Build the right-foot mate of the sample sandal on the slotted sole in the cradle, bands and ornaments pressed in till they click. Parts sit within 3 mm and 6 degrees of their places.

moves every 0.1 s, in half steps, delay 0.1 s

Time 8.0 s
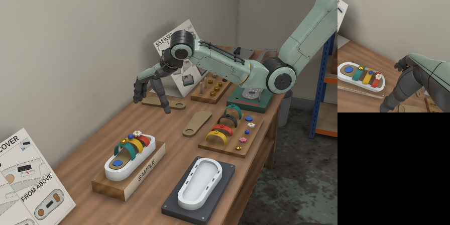C529 R478655548500600500422500563115t519487648i527625649m505626650r484626645e582631547

hold
B505500500
B516500500
B530500500
B540500500
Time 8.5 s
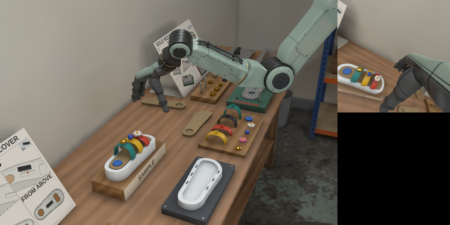C529 R473654552499600500422499563115t519487648i527625649m505626650r484626645e577631551

B545500500
B543500499
B534500499
B521500500
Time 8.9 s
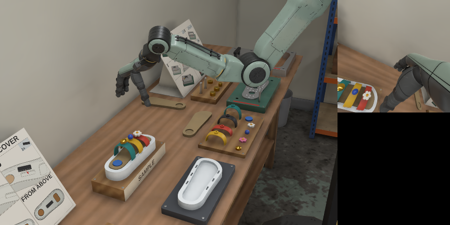C529 R457655565500600500422501563115t519487648i527625649m505626650r484626645e562631563

hold
hold
hold
hold
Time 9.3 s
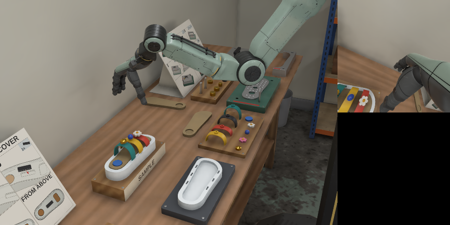C529 R457654565500600500422500563115t519487648i527625649m505626650r484626645e561631564

hold
hold
hold
hold
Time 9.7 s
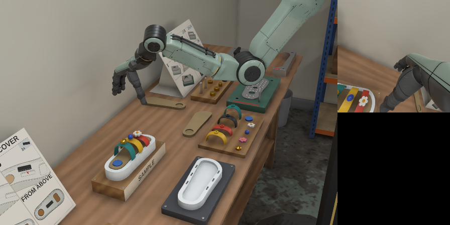C529 R457655565500600500422500563115t519487648i527625649m505626650r484626645e561631564

hold
Ri501500500r500494501
Ri502500500m501500500r500468498
Ri503500500m502500500r501430472
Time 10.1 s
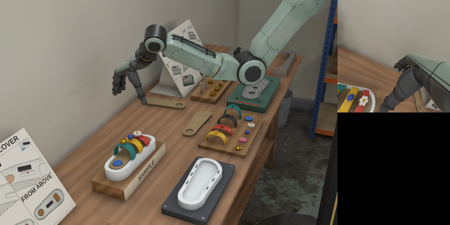C529 R457655565500600500422500563115t519487648i528625649m505626650r484614646e561631564

Rm503500500r503433442
Rr507464443
Rr502493465
Rr499499488
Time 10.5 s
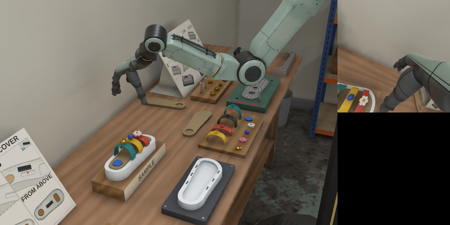C529 R457655565500600500422500563115t519487647i530625649m508626650r487549585e561631564

Rr500499495
R502502508500502500500t500503501i500495501m500497500
R509508530500508500500t500506501i500491501m500494500
R515516556500516500500t500509501i500489500m500491500
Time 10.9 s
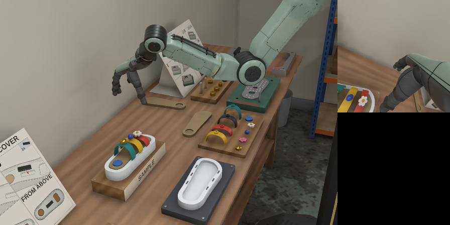C529 R458655568500600500424500565112t520490648i530619650m508623650r487548580e562632565

R520522580500524500500t500510500i500490500m500490500
R522524593500530500500t500510500i500496500m500489500
R522526595500534500500t500504500i500496500m500495500
R522526593500536500500t500504500m500495500
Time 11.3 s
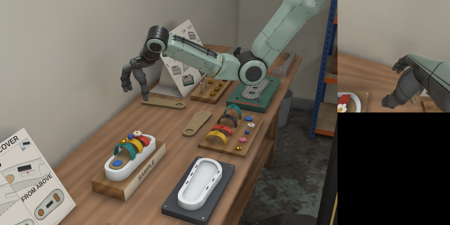C529 R462661587500600499440500580090t520502649i530610650m508610650r487548580e564634571

R522526589502538500500t500505500m500498500r500500499
R522524585502538500500t500501500m500499500r499500500
R520522584502538500500t500501500i500499500m500499500r499500500
R520522582502536500500r500500501
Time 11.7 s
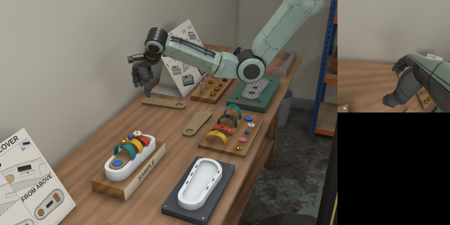C529 R467666607500600499465500594085t520504649i530608650m508609650r486548580e564634577

R520522580502536500500r501500500
R520522580500538500500
R520522582500538498500
R520524584502536498500
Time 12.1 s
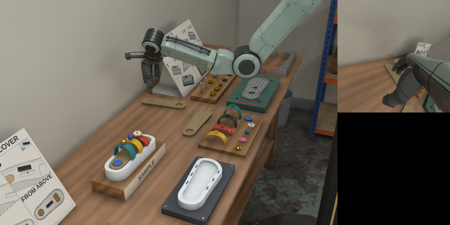C529 R471671625500600499494501600084t520505649i530608650m508608650r487548580e561631583

R520524586502536500500
R522526589500536500500
R524526595500536500500
R524530595502534500500
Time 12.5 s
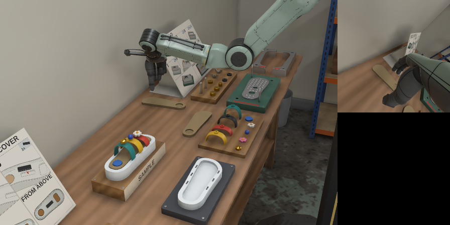C529 R476677645500600499521501598084t520505649i530608650m508608650r487548580e557627592

R522538591502532500500
R520544576502524500500
R513546548502512500500
R505538524
